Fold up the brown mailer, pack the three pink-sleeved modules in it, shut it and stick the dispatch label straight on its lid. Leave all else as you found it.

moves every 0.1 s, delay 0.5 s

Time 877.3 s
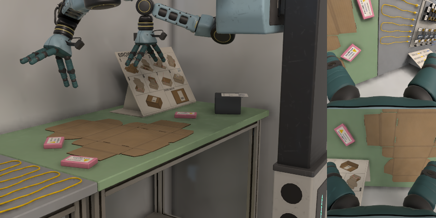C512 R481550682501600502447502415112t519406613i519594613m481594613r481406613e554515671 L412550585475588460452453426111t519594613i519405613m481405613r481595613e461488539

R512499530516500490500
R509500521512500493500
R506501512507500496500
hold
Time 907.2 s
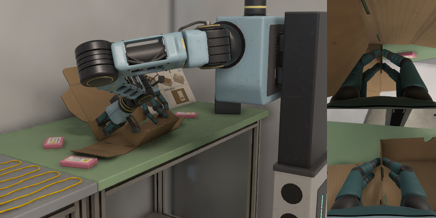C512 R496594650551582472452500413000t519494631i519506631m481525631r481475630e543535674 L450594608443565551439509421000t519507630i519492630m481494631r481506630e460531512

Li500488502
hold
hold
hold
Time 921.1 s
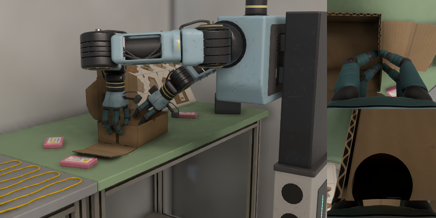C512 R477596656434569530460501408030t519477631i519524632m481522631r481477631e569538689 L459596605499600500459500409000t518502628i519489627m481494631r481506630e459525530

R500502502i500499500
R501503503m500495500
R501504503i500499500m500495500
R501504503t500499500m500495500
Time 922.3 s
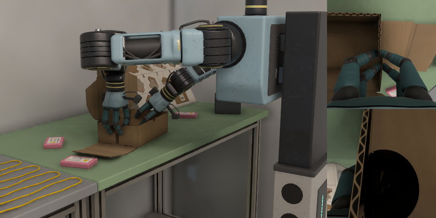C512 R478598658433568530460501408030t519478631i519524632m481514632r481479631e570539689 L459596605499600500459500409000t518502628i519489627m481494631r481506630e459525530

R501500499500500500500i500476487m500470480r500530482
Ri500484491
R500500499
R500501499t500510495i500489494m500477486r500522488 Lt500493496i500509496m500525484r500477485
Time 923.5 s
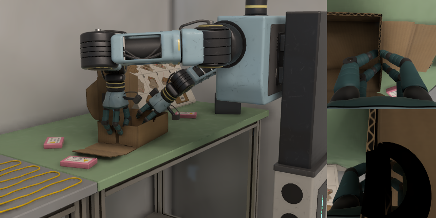C512 R478598658433568530460501408005t519488628i519510628m481508629r481488628e570539689 L459596605499600500459499409000t518502628i519488627m481493631r481506630e459525530

Rt500501500i500497499m500492497
Ri500499500r500506498
Rm500493497
Rr500506498
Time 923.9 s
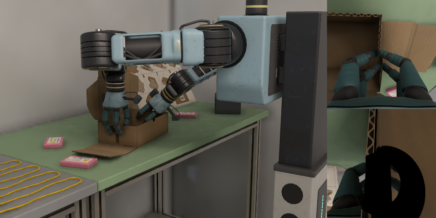C512 R478599658434569530460501408008t518487628i519511628m481508629r481487629e570539689 L459596605499600500459500409000t518501627i519487628m481493631r481506630e459526530

R499505500t500501500 L500504499499500500500
R499503499501500501500 L500502498
R500502499501500500500 L501501498
R503501500501501500500t500501499 L501501499499502500500
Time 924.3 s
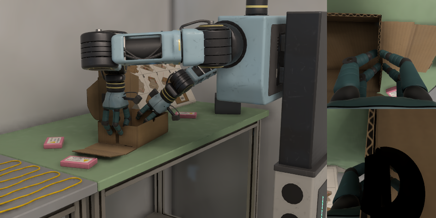C512 R478599658435570529460501408007t518486629i519510627m481508629r481487629e570539689 L459596605499600500459499409000t518501627i519487628m481493631r481507630e459526530

R507501501501503501500r500506498 L502502501499503500500
R511501501501505501500 L504502504499505500500
R515502502501506501500 L505502506500505500500
R516502503501507501500e503500501 L506502508500506500500
R516502504501507501500r500505498 L505502508500506500500
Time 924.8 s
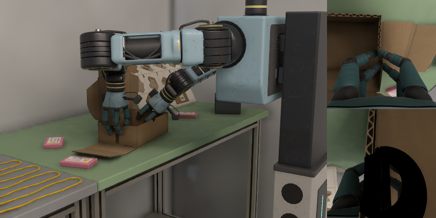C512 R478599658436571530460502409007t518486629i519510628m481508629r481487629e570539689 L459596605499600499458499409000t518501627i519487628m481493631r481507630e459525530

R515502503501506501500i500499499 L504502507499506500500
R511502503 L503502505
R506502502500503500500 L502502503
R503502502 L501502501500501500500
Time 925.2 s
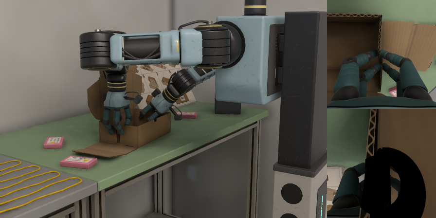C512 R482599659437570533455502411007t518487628i519510628m481509629r481487629e571540689 L461596606498600500454499411000t518501627i519487628m481493631r481507630e459526532

hold
hold
R502502502501500501500
R501500500500500500500
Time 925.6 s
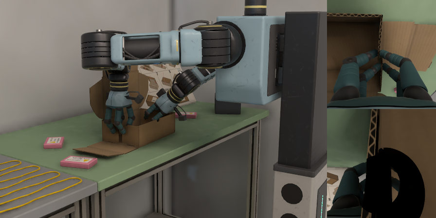C512 R486599659439570537450502413008t518487628i519511628m481509629r481487629e573539690 L462596608498600499449498414000t518501627i519487628m481493631r481507630e459526534

hold
hold
Ri500499500
R501500500500500500500 L500502500
hold
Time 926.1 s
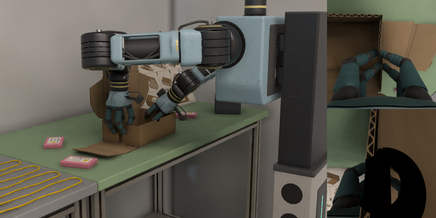C512 R486599659440571537450502414008t518487628i519511628m481509629r481487629e573539690 L462596608498600500448499414000t518501627i519487628m481493631r481507630e459526534

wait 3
R501500501501500501500t500498501i500501500m500496498r500502499 Lt500497499i500504499m500511495r500490496
R501501501t500487503i500513503m500511502r500489502 L500501500t500501500i500501500m500501500r500501500
R501500502501501501500t500475503i500527504m500528503r500475503 Lt500502500i500498500m500498500r500502500
R501499501500501500500t500473502i500530503m500532502r500471502 L500500500t500504500i500496500m500496500r500504500
R500498498496501494500t500482500m500526500 L500499500t500514502i500487502m500486500r500511500
R500498494491501487500m500514499 L501495499t501528503i500474503m500473500r500526500
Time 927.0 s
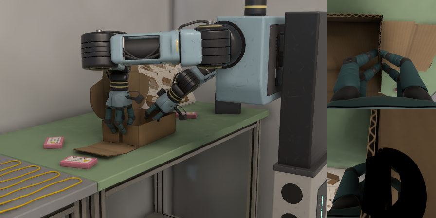C512 R486599659440571537450502414010t518486629i519512628m481510629r481487629e573539690 L462596608498600500448499414000t518502628i519486628m481493631r481507630e459526534

R500498491488501481500 L502482496500500499500t501530503i500470502m500470500r500530500
R501499489486501477500 L502470490501500498500t501524501i500479501r500522500
R501500487486501474500 L493466476505500496500t500513500i500492500r500512500
R501502487486502473500 L481472461510500493500t500506500i500501500
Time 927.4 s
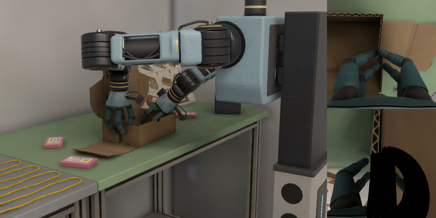C512 R486599660441572537449502414063t518459632i519538632m481537632r481462631e572539690 L462596609498600499448498414008t518507628i519482628m481488631r481512630e459526534

R501503486487502472500 L469484447515501490500t500503500
R500504486487501473500 L463496441517501489500e514505422
R501506488489501477500 L465510445517500489500
R501509491491501482500 L472522455515500490500
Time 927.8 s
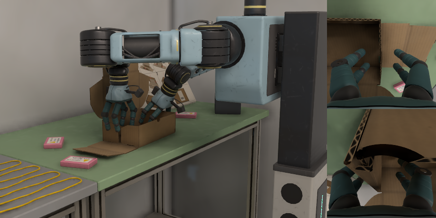C512 R487600657463589525448503415069t518457631i519543631m481543631r481457631e567536689 L461588606500600501448501414066t519538631i519456631m481461631r481539631e458523529

R502511496495500489500 L482532470512500492500
R502511499 L490536482509500495500
L496531492506499496500
R502508501 L499524497505499497500
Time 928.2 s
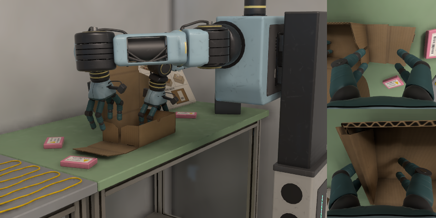C512 R487602651497599510448507415070t518457631i519543631m481543631r481457631e556536684 L449586585514596523450527418066t519541631i519458631m481459631r481541631e462524502

R502508501501500499500 L500514499
hold
L500501500
hold
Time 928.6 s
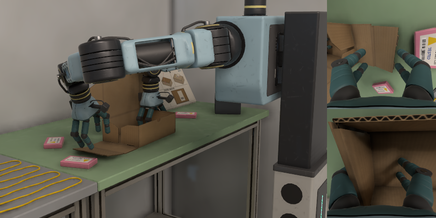C512 R487603650503600506448507415070t518457631i519543631m481543631r481457631e553537682 L445596580520592533452539421066t519541631i519459631m481459631r481541631e467529494

hold
R502507500
Rm500501501
Rr500501501 L500500502
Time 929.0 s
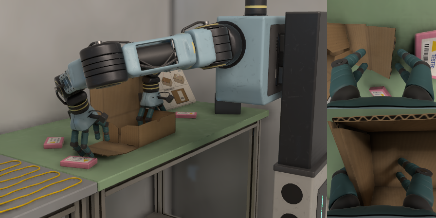C512 R487603650503600505448506415069t518457631i519543631m481543631r481457631e553537682 L445600579522591536453542422066t519541631i519459631m481459631r481541631e467530494

Ri500502500
Rt501501500
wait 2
Ri500502501r500501500 L500500501503501498500
L500500502507501496500
Rt499500500 L500499502511500493500
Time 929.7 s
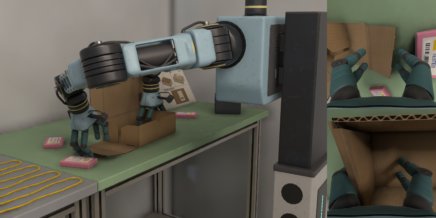C512 R487603650503600505448506415069t519457631i519543631m481543631r481457632e554537682 L445600580522591535453541422066t519541631i519459631m481459631r481541631e467531494

L501497502515500491500
L501496501517500490500
L502496502517500490500
L502494504516499491500
Ri500503500m500502501 L503491506513499492500
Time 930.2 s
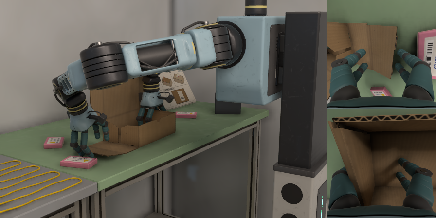C512 R487603650503600505448506415069t519457631i519543631m481543631r481457631e554537682 L445600580526587541454548425066t519541631i519459631m481459631r481541631e467531493

Rr500501499 L505485507
L507480509502500498500
L508475511e497490502
L508472513
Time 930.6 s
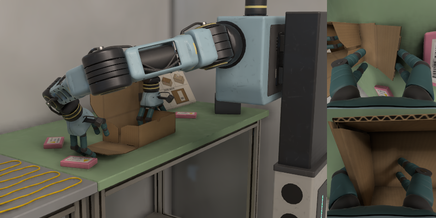C512 R487603650503600505448506415069t518457631i519542631m481543631r481457631e554537682 L446598581535574557461567437066t519541631i519459631m481459631r481541631e469534491

L508471514
L509471515
Rr500500501 L510473517
L512474518t500499500
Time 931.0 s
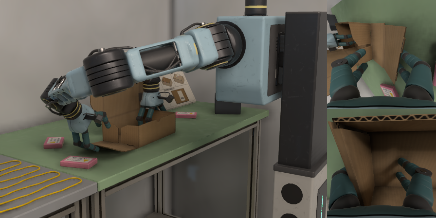C512 R487603650503600505448506415069t518457631i519543631m481543631r481458631e554537682 L448590585537570561464572440066t519541631i519459631m481459631r481541631e469533490

Ri500504501 L513476520
Ri500504500 L514478521r500499500
L514481523
L515483524
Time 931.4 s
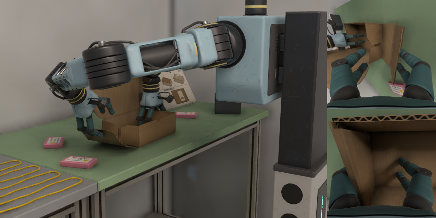C512 R487603650503600505448506415069t518457631i519543631m481543631r481457631e554537682 L451580590537570561464572440067t519542631i519459631m481459631r481542631e468530491

Rt501501501 L515486525t500498501
Rm500503501 L516488526
L517491527r500498500e492497518
Ri500504500m500503500 L516493525t499499500r500499500e492495519
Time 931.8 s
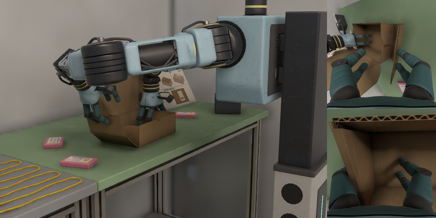C512 R487603650503600505448506415069t518457631i519543631m481543631r481457631e554537682 L455574596537570561464572440067t519542631i519459631m481459631r481542631e467529494

Re495498497 L511496518e494497512
Rt499501499i500497500m500497500r500504500 L506498509
Rt499505499i500490500m500491500r500509499
Lt500500499
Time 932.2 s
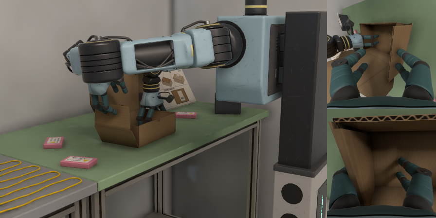C512 R487603650503600505448506415070t519457632i519544631m481543631r481457631e554537682 L460569605537570561464572440065t519540632i519459631m481459631r481541631e464528499

Rt500505500i500489500m500489500r500508500
Rt500503500i500491500m500491500r500505500
Rt500501500i500496500m500494500r500503500 L499501498t501494500i500506500m500506500r500494500
Rt500499500i500499500m500497500r500502500 L491503485500500501500t501487500i500512500m500512500r500488500
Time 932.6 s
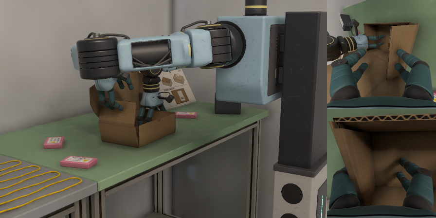C512 R487603650503600505448506415068t519459631i519543631m481543631r481459631e553536682 L463568610538570561464572440065t518540632i519459631m481459631r481541631e463527502

Ri500501500r500501500 L482505471i500512500m500512500r500488500
Rm500499500r500500501 L474506457499500501500t500503500i500512500m500512500r500488500
Ri500502501m500499501 L470507450t499500500i500501500m500501500r500499500
Rt500499501 L468508447t500493499i500508498m500508498r500492498
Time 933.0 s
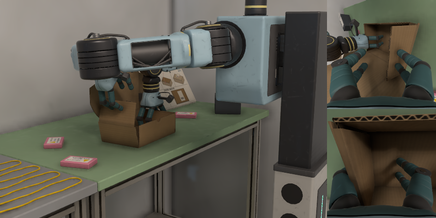C512 R488603650503600505448506415062t518460631i519539631m481540631r481461631e553536682 L463568609537570561464572440061t518538631i519461631m481461631r481539631e463527502

Rr500501500 L468509447t500489499i500507498m500507498r500492498
Rm500500501 L469512448498500501500t500490499i500509498m500509498r500490498
L472518453t500492499i500509498m500509498r500491498
L480530467t500498501i500500501m500500501r500500501e504501494
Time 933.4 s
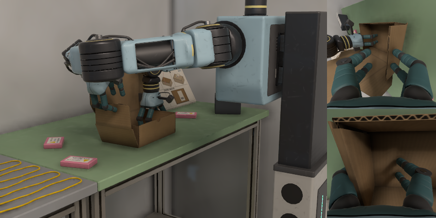C512 R488603650503600505448506415063t518459631i519539630m481540630r481459631e553536682 L455570597537570561464571440046t519534631i519472631m481472631r481528631e467528494

L490541484t500494499i500510498m500510498r500490498
L501544502t500502501i500497502m500497502r500503502
L511539516500500502500r500504502
L518524528501500503500
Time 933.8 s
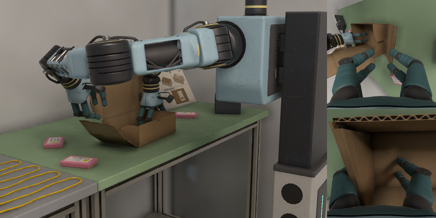C512 R488603650503600505448506415065t518458632i519539631m481541631r481460631e553536682 L443575577536571561463570439023t518520630i519481629m481481629r481519629e472528486

L523509537502500505500
L524494539504500506500
L524485538505500507500
L522481535505500507500m500499500
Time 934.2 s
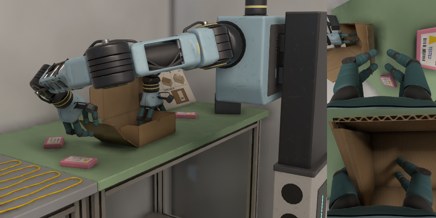C512 R488603650503600505448506415065t518458632i519539631m481540631r481460631e553536682 L444590578536571560462570439025t518521631i519480630m481480630r481520631e471530487

L522484534504500507500e493495511
L522489532504500506500
L522494529503500507500
L521500526498498510500
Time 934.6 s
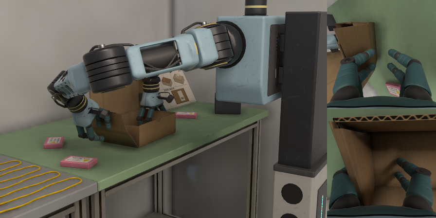C512 R488603650503600505448506415065t518458632i519539631m481541631r481460631e553536682 L451589590532571563458570442027t518522631i519478631m481479631r481522631e469532490

L518504522491496515500
L514507518483494522500i500497501
L509510516477491527500i500494502
L504513514475488531500
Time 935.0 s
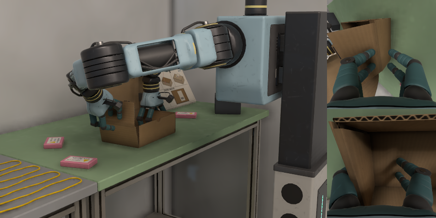C512 R488603650503600505448506415065t518458632i519539631m481541631r481460631e553536682 L459585602525571566451568445026t518522631i519479631m481478631r481522631e467531494

L498515512477485534500i500495502
L494516510486485537500
L492517508496487538500i500501501e496506549
L493516506505491536500e500513537
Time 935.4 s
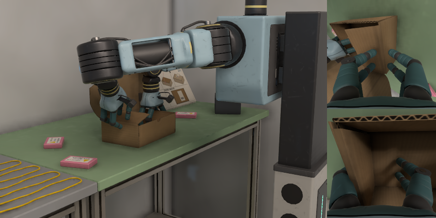C512 R488603650503600505448506415065t518458632i519539631m481540631r481459631e553536682 L463587608505584554443546432026t518522631i519479630m481478631r481522631e462528503

L494515504509494531500i500504499e502518527
L495510502507497521500i500506499e502515516
L497505500504498511500i500507499e501508508
L498502499i500507499
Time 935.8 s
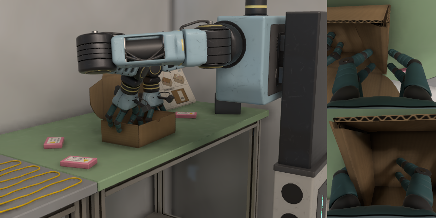C512 R488603651503600505448506415065t518458632i519539631m481541631r481459631e553536682 L460593612456584534445505416033t518522631i519472632m481478631r481522631e459527522

hold
Li500506498
Li500506498
Lt500496500i500504499m500504500r500494499
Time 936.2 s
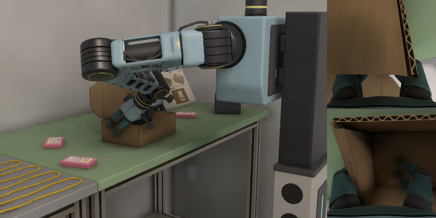C512 R488603651503600505448506415065t518458632i519539631m481541631r481459631e553536682 L459596613438569538448499415031t518522631i519474632m481478631r481522631e459531529

L498501498i500502499
L497502497t500498500i500501500m500504500r500499500
L497504496t500502500i500501500m500504500
L497505496i500501500m500504500
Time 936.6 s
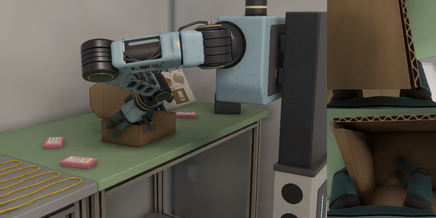C512 R488603651503600505448506415065t518458632i519539631m481541631r481459631e553536682 L459596613437568538448499415029t518522631i519476631m481478631r481522631e459531530

Lt500502500m500504500
L498504497m500504500
L499504498m500499500r500499500
L499504498t500490497i500516495m500514494r500484494
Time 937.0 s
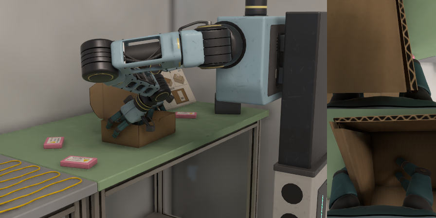C512 R488603651503600505448506415065t518458632i519539631m481541631r481459631e553536682 L458596612437568537448499414029t518520631i519475631m481482631r481520631e459532529

Lt500480492i500531487m500528485r500470486
Lt500475488i500540479m500536477r500464478
Lt500482491i500537480r500468480
Li500536481r500468480
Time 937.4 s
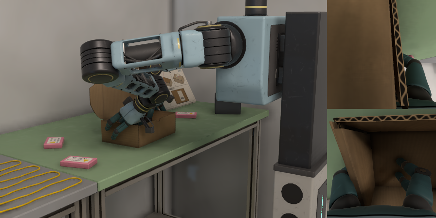C512 R488603651503600505448506415065t518458632i519539631m481541631r481459631e553536682 L458597611437568537448499414031t518522631i519474631m481484631r481520631e459532528

Li500529484m500531480
Lt500486493i500520488m500528482r500472482
L501501499t500489495i500517491m500525485r500475486
L501503499t500493497i500512494m500520489r500481490
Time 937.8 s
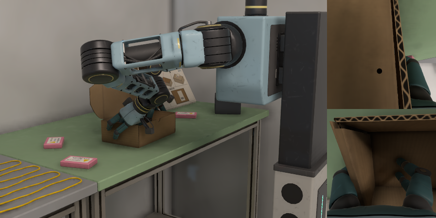C512 R488603651503600505448506414065t518458632i519540631m481541631r481460631e553536682 L458598612437568538448499414013t518513628i519483629m481489629r481513629e459532528

L501505499t500495498i500508496m500516492r500485492
L501506499t500497499i500505498m500513494r500487494
L501508499t500499500i500503499m500511496r500489496
L501509499t500499500i500502499m500509496r500491496
L501510499t500500501i500501500m500508497r500492497
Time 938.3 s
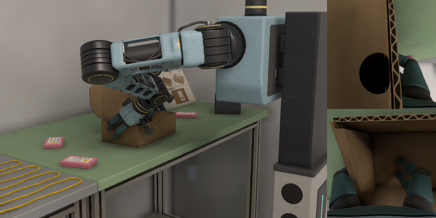C512 R488603650503600505449506414065t518458632i519539631m481541631r481460631e553536682 L457598611437568537448499414003t518511627i519491627m481491628r481511628e459532528

Lt500499500r500493497
L500508499t500499500
Lt500499500i500500499m500507497
Li500500499r500493498
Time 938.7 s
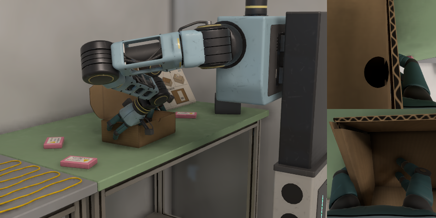C512 R488603650503600505448506415065t518458632i519539631m481541631r481460631e553536682 L458598611436568537449499414005t518512628i519490627m481491629r481511629e459533528

Li500499500r500494498
R501506500i500501500 Lt500500499m500505498r500495498
R501500500 L499504499501500501500t500500499m500502499r500498499
R502491501t500499500m500501500r500499500 L499500499500500499500t500501500m500499500r500501500
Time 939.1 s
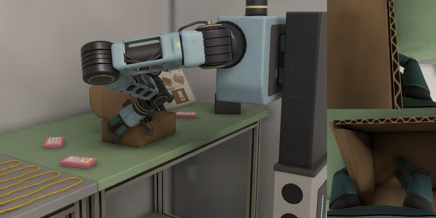C512 R488603650503600505448506415065t518458632i519539631m481541631r481460631e553536682 L458599611438569537448499414007t518513629i519490627m481491629r481512629e459533528

R503476501501500500500t500496500i500503500m500503500r500496500 L500490499496500494500t500503501i500497500m500497500r500503500
R506459501499500501500t500494500i500505500m500505500r500494500 L502478498492500488500t500505501i500495500m500495500r500505500
R509447501497501502500t500484500i500518500m500517500r500483500 L506465496485500477500t500518502i500481503m500477502r500520502
R515445504496503502500t500487500 L511459493480500468500t500529502i500469504m500467502r500530502
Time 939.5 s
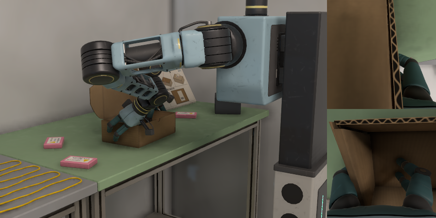C512 R488603651503600505448506415065t518458632i519540631m481541631r481460631e553536682 L458599611439570536448499414008t518513628i519489627m481490629r481512629e459533528

R523456520497512502500t500491499 L513459491476501461500t500538502i500459504m500459502r500539502
R531473538498522502500 L512463487475504459500i500469501m500470500
R538488552499530501500e550492519 L501474472478517469500t500516499i500481499r500518499
R541495558500533500500 L487486456485532480500m500492499r500508499
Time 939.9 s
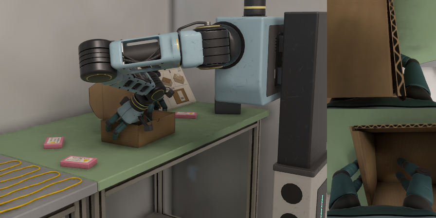C512 R488594651503600505448505415073t518453632i519543631m481544631r481456631e556532684 L458596611446578531448499414015t518517629i519485627m481486629r481516629e459528527

R540498560500535499500r500499500 L475497442492543491500
R538500560501536499500 L469503435497547496500i500498500e508500443
R533504563501536500500 L467505434498548499500
R528507566501536500500 L466506435499548500500
